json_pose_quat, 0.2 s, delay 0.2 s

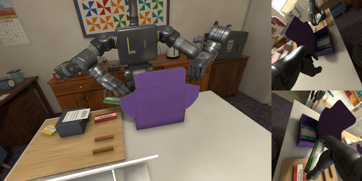R 450 -183 131, 1 1 -100, 48 87 2, 96, tips 15 -24 117, 21 115 119, 5 115 119, -12 114 117, -28 105 102. L 452 210 166, 0 0 -100, -34 94 0, 14, tips 15 -27 125, 15 -67 125, 6 -43 74, -10 -40 66, -21 -39 60. Base. Camera 976 -146 458, -87 9 -49, 16 98 -10
{"right": {"position": [0.450, -0.183, 0.131], "rotation": [0.003, 0.250, 0.968, 0.008], "gripper": 0.096, "thumb": [0.015, -0.024, 0.117], "index": [0.021, 0.115, 0.119], "middle": [0.005, 0.115, 0.119], "ring": [-0.012, 0.114, 0.117], "little": [-0.028, 0.105, 0.102]}, "left": {"position": [0.452, 0.210, 0.166], "rotation": [0.002, -0.175, 0.985, 0.000], "gripper": 0.014, "thumb": [0.015, -0.027, 0.125], "index": [0.015, -0.067, 0.125], "middle": [0.006, -0.043, 0.074], "ring": [-0.010, -0.040, 0.066], "little": [-0.021, -0.039, 0.060]}, "base": [0.000, 0.000, 0.000]}

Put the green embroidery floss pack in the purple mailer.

{"right": {"position": [0.433, -0.088, 0.122], "rotation": [0.001, 0.137, 0.991, 0.011], "thumb": [0.011, -0.020, 0.118], "index": [0.021, 0.106, 0.123], "middle": [0.005, 0.111, 0.120], "ring": [-0.012, 0.109, 0.120], "little": [-0.028, 0.107, 0.100]}, "left": {"position": [0.452, 0.210, 0.165], "gripper": 0.013, "middle": [0.007, -0.043, 0.073], "ring": [-0.010, -0.040, 0.065], "little": [-0.021, -0.039, 0.059]}}
